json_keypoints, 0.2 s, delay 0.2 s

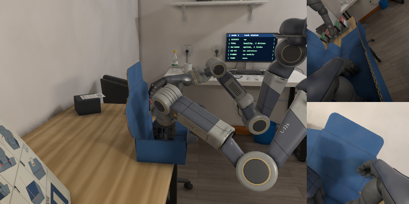R 541 -83 950, 46 24 -86, 88 3 48, 75, tips 15 2 125, 21 92 125, 4 92 125, -12 93 122, -28 93 107. L 501 35 817, 1 -1 -100, -19 98 -1, 74, tips 15 -2 125, 21 -92 125, 4 -91 126, -12 -93 122, -28 -93 107. Base. Camera 391 929 1238, 17 -95 -27, -98 -17 -1
{"right": {"points": [486.0, -112.2, 1052.6, 499.3, -84.7, 927.2, 582.6, -81.6, 972.6], "thumb": [14.9, 1.8, 124.7], "index": [21.2, 91.6, 125.5], "middle": [3.5, 92.0, 125.2], "ring": [-12.4, 92.9, 121.8], "little": [-28.0, 93.3, 107.4]}, "left": {"points": [499.7, 35.4, 937.3, 492.4, 81.0, 816.9, 510.2, -11.5, 817.7], "thumb": [15.1, -2.4, 125.0], "index": [20.9, -91.9, 125.3], "middle": [4.2, -91.2, 125.6], "ring": [-12.2, -92.5, 121.7], "little": [-27.7, -93.3, 107.2]}, "base": [0.0, 0.0, 0.000]}

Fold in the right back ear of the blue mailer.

{"right": {"points": [490.5, -219.2, 1038.9, 475.1, -181.7, 916.5, 565.9, -178.1, 942.7], "thumb": [15.2, 2.7, 125.0], "index": [21.1, 91.5, 125.5], "middle": [3.4, 91.7, 125.2], "ring": [-12.4, 91.9, 121.8]}, "left": {"points": [500.8, 34.8, 927.0, 493.7, 72.8, 807.2, 508.2, -1.9, 806.8], "thumb": [15.0, -15.2, 125.0], "index": [20.9, -83.6, 126.3], "middle": [4.2, -88.1, 125.4], "ring": [-12.2, -92.2, 121.1], "little": [-27.5, -93.1, 107.7]}, "base": [0.0, 0.1, 0.000]}
